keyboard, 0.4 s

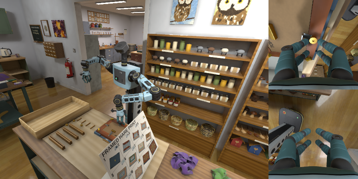R -546 574 1414, 0 100 0, -91 0 41, 12, tips 18 -14 131, 19 14 131, -19 14 131, -19 -14 131. L -69 720 864, 20 98 -7, 35 0 94, 21, tips 18 18 131, 19 -19 131, -19 -18 131, -19 19 131. Base. Camera 787, 2 42 91, 100 -4 0

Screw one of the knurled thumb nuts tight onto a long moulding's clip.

R> x1 L> w1 q1
